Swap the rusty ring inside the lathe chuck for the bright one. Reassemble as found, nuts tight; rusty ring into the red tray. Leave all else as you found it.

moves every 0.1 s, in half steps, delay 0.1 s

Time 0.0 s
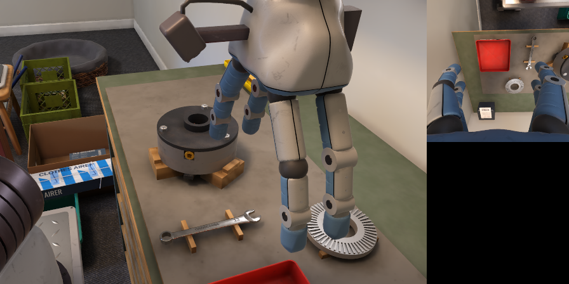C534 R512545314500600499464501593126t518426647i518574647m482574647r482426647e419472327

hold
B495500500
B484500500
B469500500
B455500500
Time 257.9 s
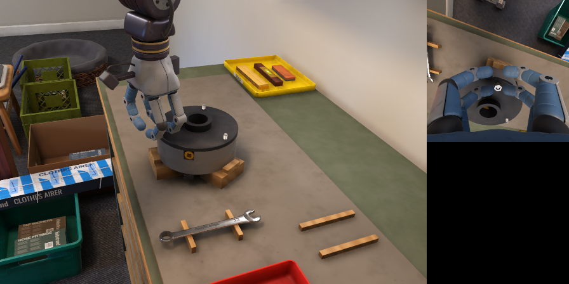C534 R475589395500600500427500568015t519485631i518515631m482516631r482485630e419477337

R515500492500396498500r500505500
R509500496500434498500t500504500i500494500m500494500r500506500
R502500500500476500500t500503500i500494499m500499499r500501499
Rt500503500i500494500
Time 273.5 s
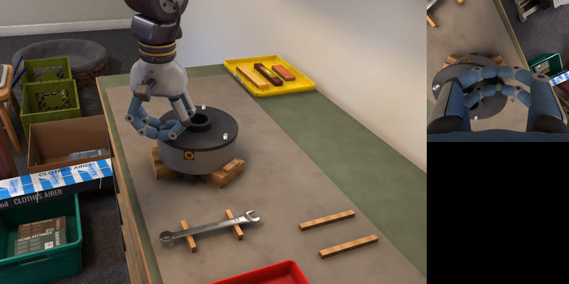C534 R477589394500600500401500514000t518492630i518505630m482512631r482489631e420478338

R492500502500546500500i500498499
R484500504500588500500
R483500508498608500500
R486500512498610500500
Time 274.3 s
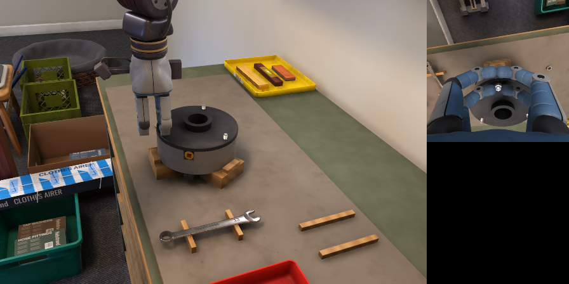C534 R473589398500600500486500599000t519492630i518505630m482512630r482489631e419478339

R504500516500610500500
R506500515500604500500
R504500509500566500500t500499500i500501500m500498499r500502499
R500500502500514500500t500495500i500506500m500501499r500499499
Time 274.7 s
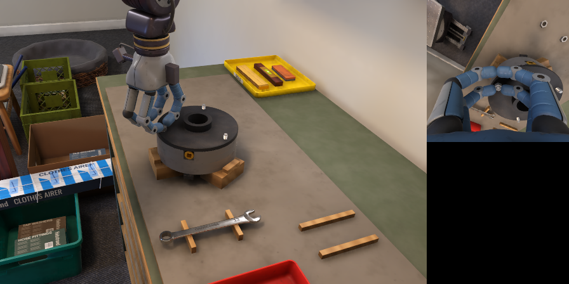C534 R474589401500600500559500581000t519492630i518505630m482512630r482489631e420479341

R496500493500456500500t500493501i500509501m500503500r500496500
R495500487502412500500i500509501
R496500484502394500500
R500500484500390500500
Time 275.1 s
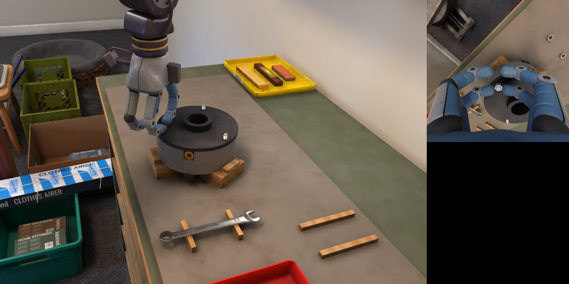C534 R473589400500600500522500598012t519486631i518514631m482515630r482486631e420478340

R502500483500390500500i500501500
R505500485500390500500
R509500486500388500500
R511500487500388500500t500503500i500498500m500499501r500502500
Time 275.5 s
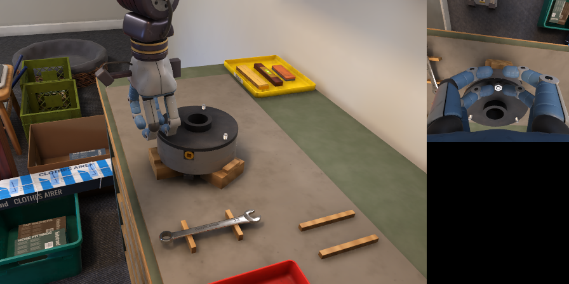C534 R474589396500600500443500582015t519485631i518515631m482515630r482485631e419477338

R514500490500390500500t500506500i500495500m500495501r500505500
R515500494500398500500i500495500m500495500r500505500
R510500498500434500500t500504500i500495500m500494500r500505500
Rt500504499i500495499m500499499r500501499
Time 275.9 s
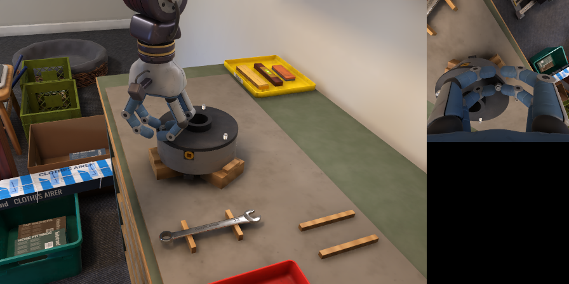C534 R477589394500600500402500519005t519490631i518511631m482512631r482488631e420478338

R500500500500496500500t500503500i500495500m500500499
Rt500504500i500495500
Rt500499500i500499500m500498499r500502499
R498500500500506500500t500501498i500496497m500494497r500506497
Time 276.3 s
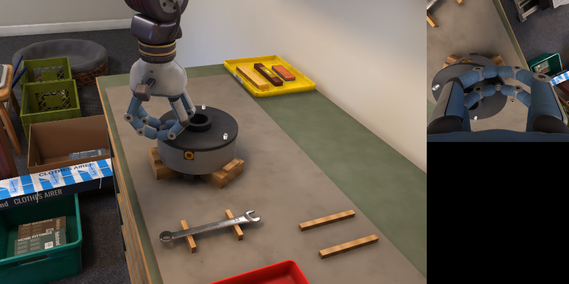C534 R477589394500600500401500514000t519494631i518507631m482512631r482488631e420478338

R492500502500546500500t500500498i500498497m500495498r500504498
R487500505500590500500t500503497i500494496m500492496r500509496
R486500510500610500500t500500499i500499499m500496498r500505498
R488500511498612500500
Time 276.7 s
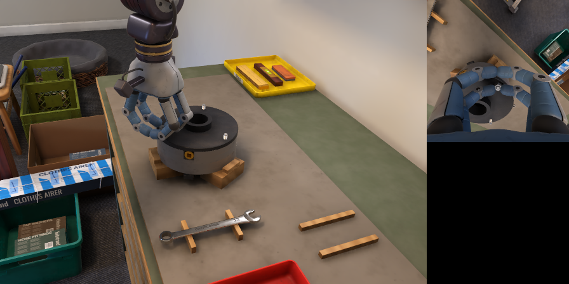C534 R475589395500600500417500556000t519493629i518506629m482512631r482488631e419477337

R491502513498610500500
R494502516500610500500
R498502517500612500500r500504498
R500502516500612500500
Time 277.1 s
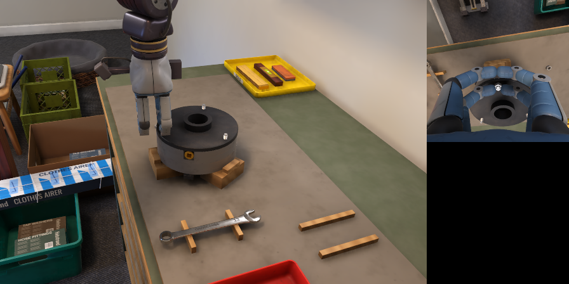C534 R473589398500600500486500599000t519492630i518506629m482512631r482488631e419478339

R504502516500610500500
R505500513500602500500
R504500509500564500500t500499500i500502500m500497498r500502498
R500500502500516500500t500495501i500506501m500501499r500499499
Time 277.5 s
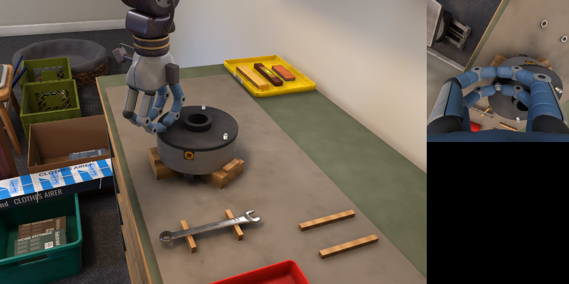C534 R474589401500600500558500581000t519492629i518506630m482512631r482488631e420479341

R496500493500458502500t500493501i500509501m500503500r500497500
R495500487500412502500r500496500
R496500484502392500500m500503500
R498500484502390500500
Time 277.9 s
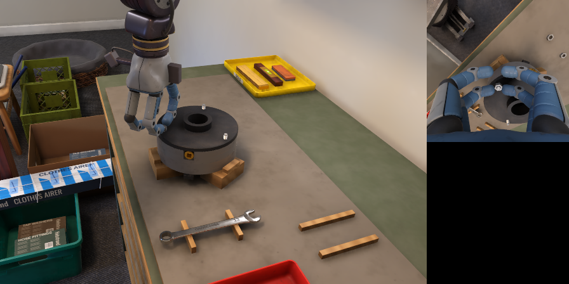C534 R473590400500600500522500598013t519486631i518514630m482514631r482486631e420478340

R502500483500390500500m500501500
R506500484500388500500
R509500486500388500500
R512500489500390500500t500502500i500498500m500498500r500502500
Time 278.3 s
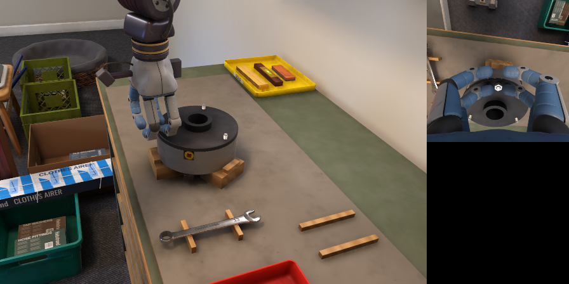C534 R474589396500600500442500582014t519485631i518515631m482516631r482484631e419477338

R514500490500390500500t500505500i500495500m500495500r500505500
R515500494502396500500
R510500498502434500500t500504500i500495500m500495500r500505500
Rt500503500i500495500m500500499r500505500
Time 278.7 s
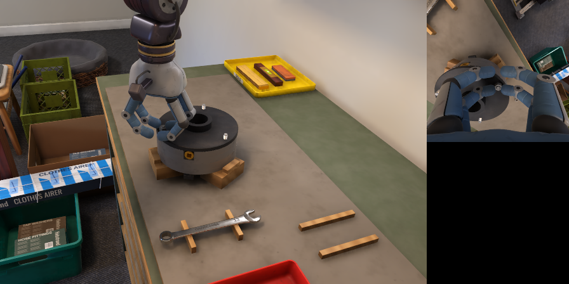C534 R477589394500600500402500518006t519489631i518511631m482512631r482488631e420478338

Rt500503500i500495500m500500499r500501500
R500500498498500500500t500503500i500495500r500500499
Rt500504500
Rt500500499i500499499m500499500r500503499
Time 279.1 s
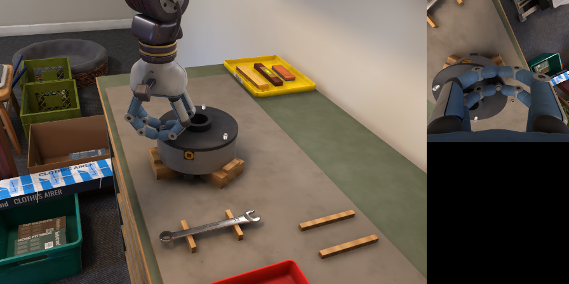C534 R477589394500600500401500514000t519492631i518506631m482513630r482489631e420478338

Rt500500498i500497497m500497498r500505498
hold
R498502500500506500500t500503498i500494497m500494497r500508496
R493502504500546500500t500502500i500497499m500496499r500505498
R485502508500588498500m500496499
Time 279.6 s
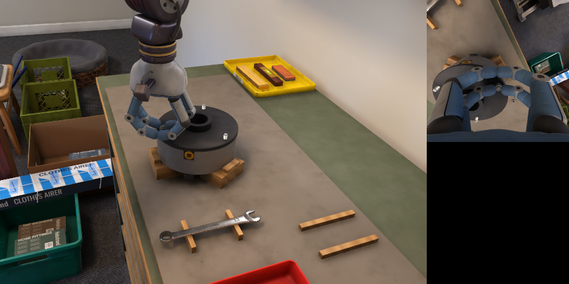C534 R477589394500600500402500520000t519492630i518505630m482513630r482489631e420478338

R484502510500608498500
R487500513500612500500
R489500515500612500500
R494502516500610500500
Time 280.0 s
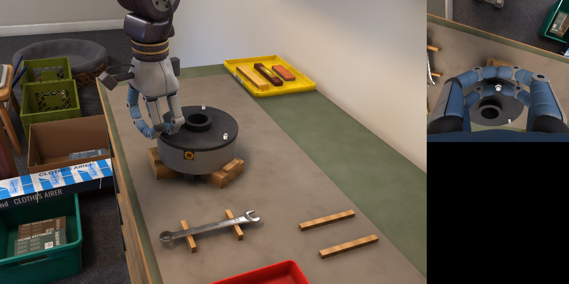C534 R474589396500600500447500585000t519492630i518505630m482512631r482489631e419477338

R496502517500610500500
R500502518500612502500
R504502518500612502500
R506502515500604500500t500501499i500498499
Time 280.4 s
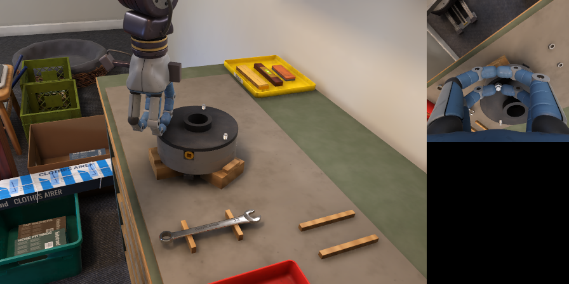C534 R473589400500600500527500596000t519492630i518505630m482512631r482489631e419478340

R504502509500564500500t500499499i500501499m500498498r500503498
R502502501500514500500t500495500i500507500m500501499r500499499
R497500495500456500500t500492501i500510501m500503500r500496500
R495500487500412500500t500494501r500496500
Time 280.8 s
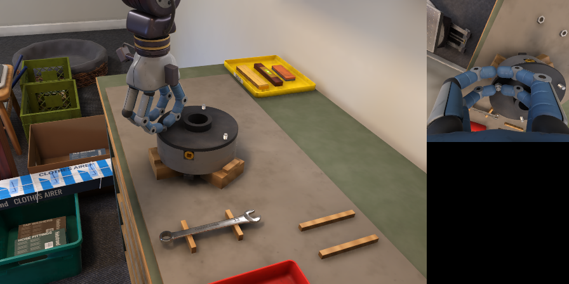C534 R474590401500600500557500582003t519490630i518508630m482512630r482488631e420479341

R496500484502394500500i500505500
R500500484502390500500i500502500
R502500483500388500500
R505500485498388500500
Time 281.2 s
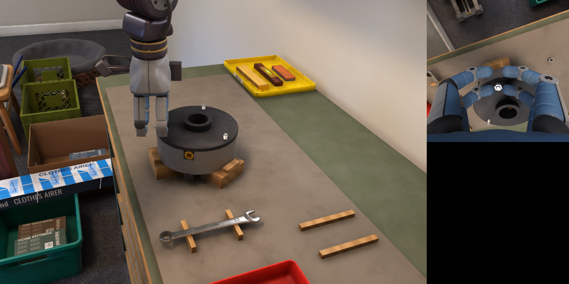C534 R474590398500600501481500598014t519485631i518515631m482515631r482485631e419478339

R509500486500390500500
R511500487500390500500t500503500i500498500m500498500r500502500
R514500490500390500500t500506500i500495500m500495500r500505500
R513500495500396500500i500495500r500505500
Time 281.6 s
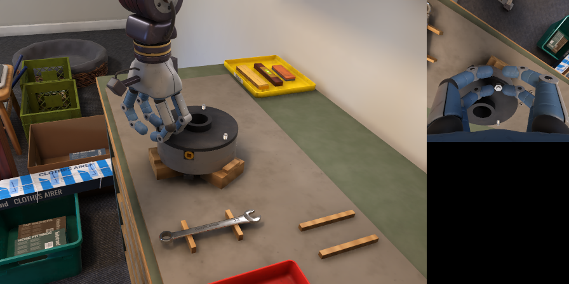C534 R475590395500600500414500551012t519486631i518514631m482514631r482485631e419477338

R510500498500434500500t500504500i500495500m500495500r500505500
R504500499500476500500t500504500i500495500m500501500r500501500
Ri500495500
R500502500500500500500t500504500i500495500m500501499r500500499
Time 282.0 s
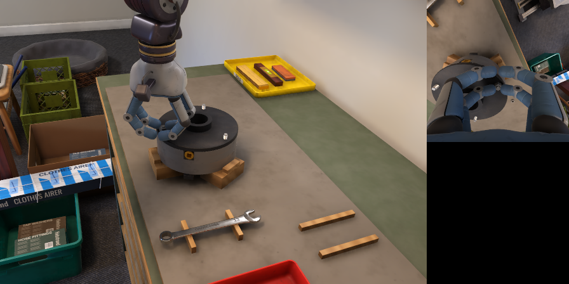C534 R477589394500600500401500514000t519492631i518508631m482512631r482488631e420478338

Rt500500499i500498499m500497499r500503499
R498500500500508500500t500502497i500496496m500493497r500507497
R492500502500546500500t500500498i500498497m500495498r500505498
R487500505500590500500
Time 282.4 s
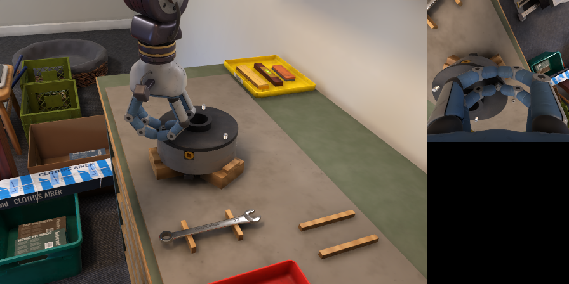C534 R477590394500600500402500521000t519493630i518506630m482512631r482488631e420478338

R486500510500608500500
R486500512498610500500
R489500515498612500500
R494502516500612500500
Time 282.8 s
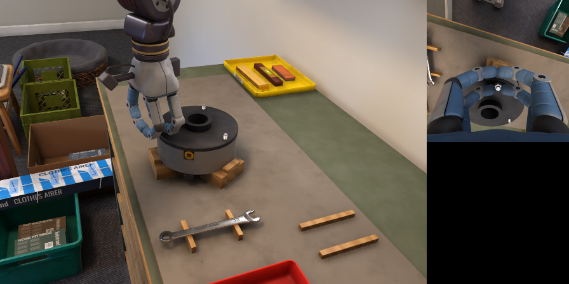C534 R474590396500600500447500585000t519493630i518506629m482512631r482488631e419477338

R498502517500610500500
R500502516500610500500
R504502516500610500500m500496498
R506502515500604500500
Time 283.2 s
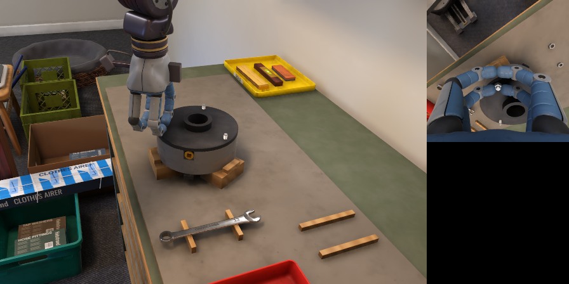C534 R474590400501600500527500596000t519493630i518506629m482512631r482488631e419478340

R504500509500564500500t500499500i500501500m500498499r500503498
R500500502500514500500t500495500i500506501m500501499r500499499
R497500495502458500500t500493501i500509501m500503500r500497500
R495500487502412500500t500494501m500504500r500496500
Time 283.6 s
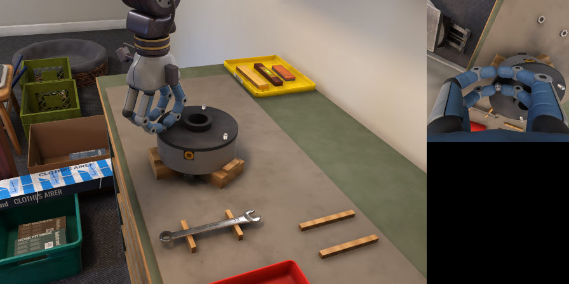C534 R474590401500600500556500583003t519490630i518509630m482512630r482488631e420479341

R496500482500392500500
R498500484500390500500m500501500
R502500483500390500500
R506500484500390500500
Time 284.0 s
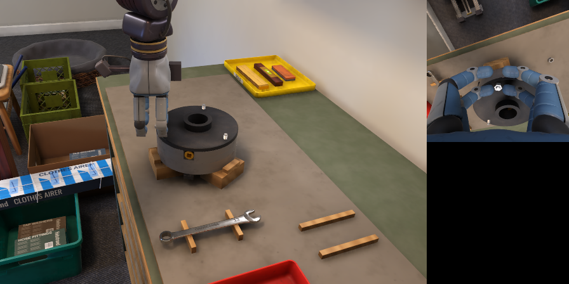C534 R473590398501600500481500598014t519485631i518515631m482515631r482484631e419478339

R509500486500388500500
R512500489500388500500t500503500i500498500m500498500r500502500
R514500490500390500500t500506500i500495500m500495500r500505500
R515500494500398500500m500495500r500505500
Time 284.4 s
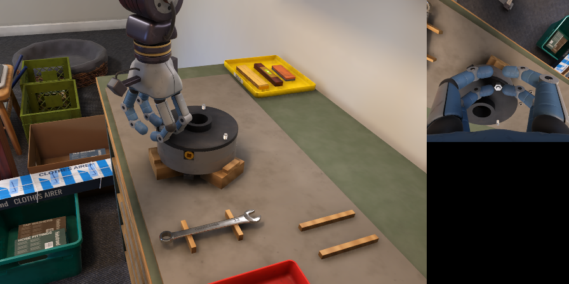C534 R476590395500600500414500551012t519486631i518515631m482514631r482485631e419477338

R510500498500436500500t500504500i500495500m500495500r500505500
R504500499500476500500t500504500i500495500m500500499r500505500
Ri500495500r500501500
Rt500504500i500495500
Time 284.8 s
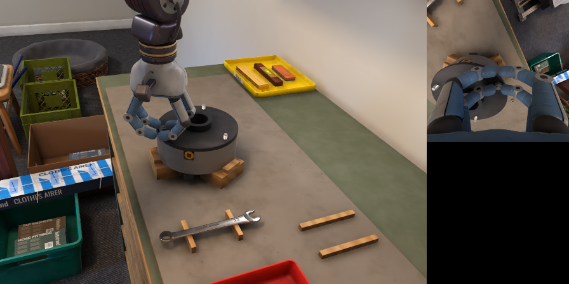C534 R477589394500600500401500514000t519492631i518509631m482512631r482489632e420478338

Rt500500499i500498499m500496499r500504498
Rt500501497i500496496m500493497r500507496
Rt500500498i500498498m500495499r500505498
hold
R498502500500506498500
